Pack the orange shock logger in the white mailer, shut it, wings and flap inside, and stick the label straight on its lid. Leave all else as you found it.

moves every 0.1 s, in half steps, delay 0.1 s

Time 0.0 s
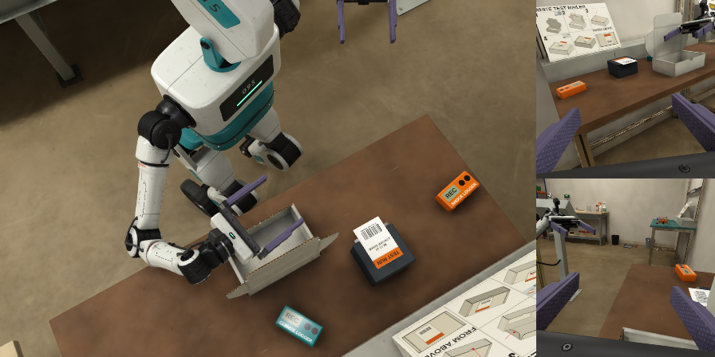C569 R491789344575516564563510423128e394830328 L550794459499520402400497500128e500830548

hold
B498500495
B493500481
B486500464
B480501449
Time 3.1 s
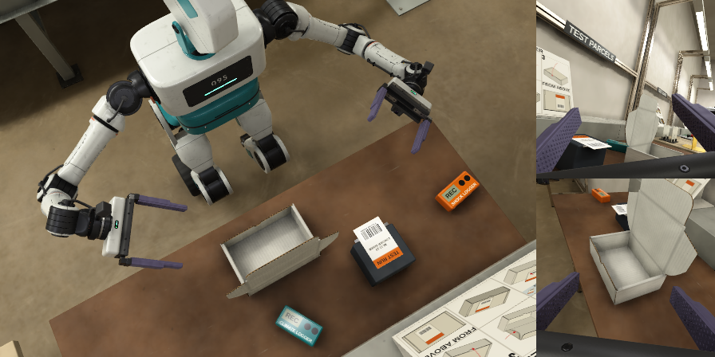C569 R429785318583555494493499400128e339805357 L561784376461467414422462550128e549836492

R468484464502524504500 L546506392552500511500e568402443
R474486475502520504500 L551514417559492509500e552406455
R483488483502514501500 L553518442561484503500e543404469
R491494492 L556522469562478496500e535402488
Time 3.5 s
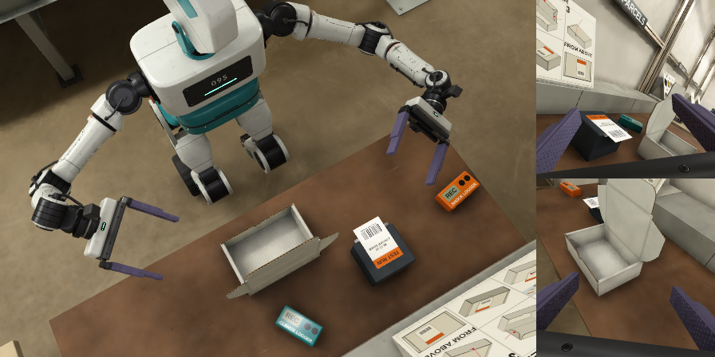C569 R423781312580557482478500402128e336801358 L571787357464501407424441528128e561816480

R497498497500502500500 L558524492563472489500e526406491
R500500500 L562524511563466483500e518418489
L563524523561460479500
L562526533559456472500
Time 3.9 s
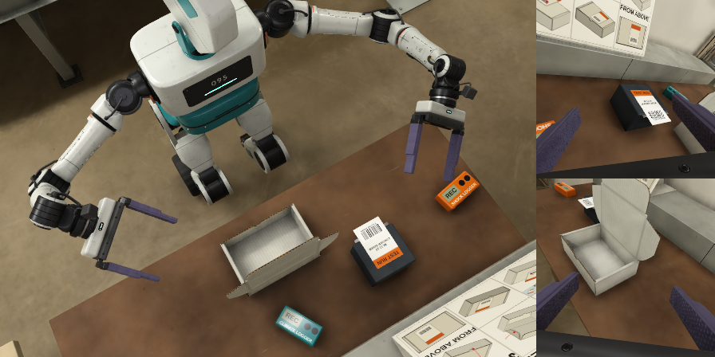C569 R423781311580557481477500403128e336801358 L583792358489546412417448483128e565799477

L561524540556456464500
L558522543547458459500
L554518542538462456500
L542510534527472463500
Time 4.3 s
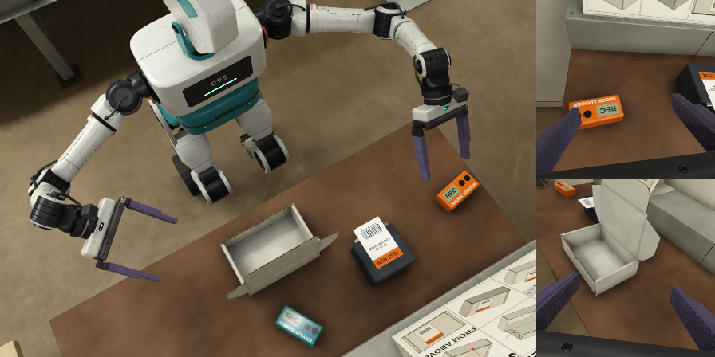C569 R423781311580557482477500403128e336801358 L596797367531571437419486444128e566790472

L528500522517482475500
L514498512509490487500
hold
L500500500
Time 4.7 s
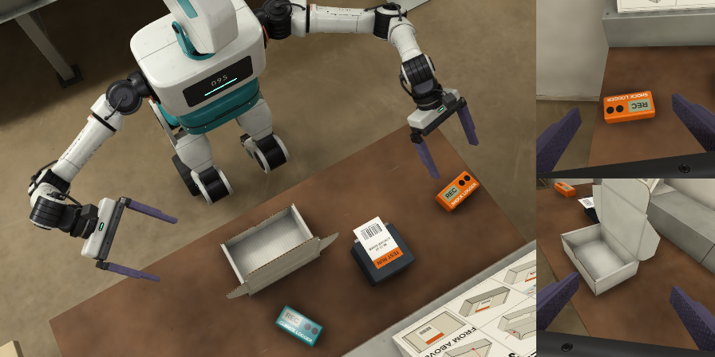C569 R423781311580557482478500403128e336801358 L599797370545571446423500436128e565788471

hold
R501500498500500500490 L500502500
R512500489500494500500 L504510495
R528500477500488503471 L508522491
R546500463500482503500 L510538485
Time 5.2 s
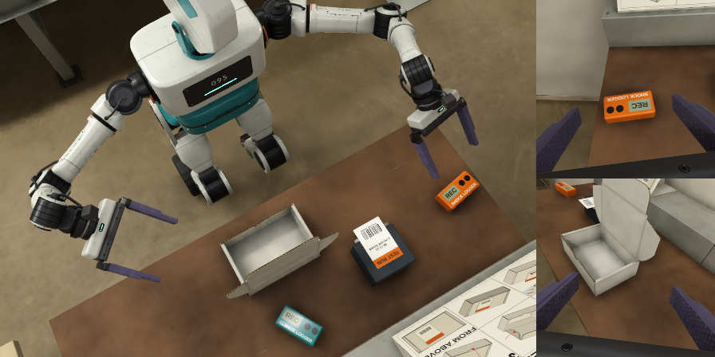C569 R425781310580557484481500402128e341801354 L600798369545571446423500436128e565789470

R561500455500478503460 L516546482
R565502450500476503476 L518550479
R566502449499476504476 L517554478
R566500449499476504500 L516552479
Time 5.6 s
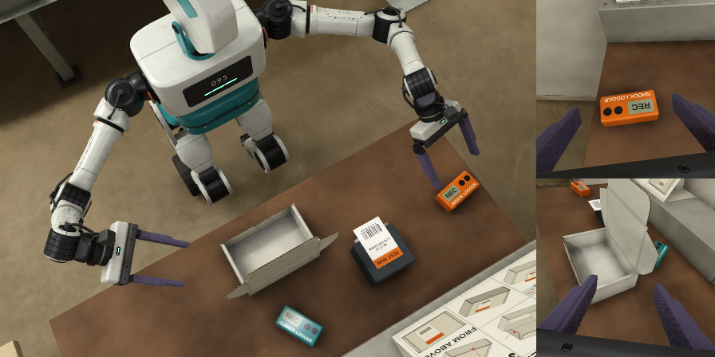C569 R437782300580560499498501400069e361796344 L603808365545571446423500436128e565793469

R562500450497478503492 L516546482
R550500461499482502500 L512536486500498500500
R533500471499488502500 L508524491
R517500483 L502510494
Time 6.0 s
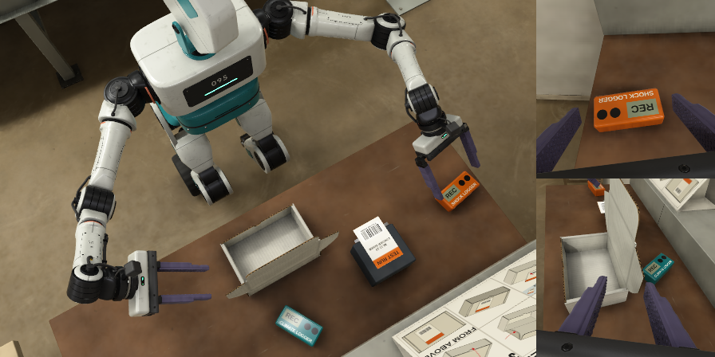C569 R450782291578561512515501401052e379783341 L606817362546571446424500435128e565796467

hold
L500500500
hold
R498500499500500500500
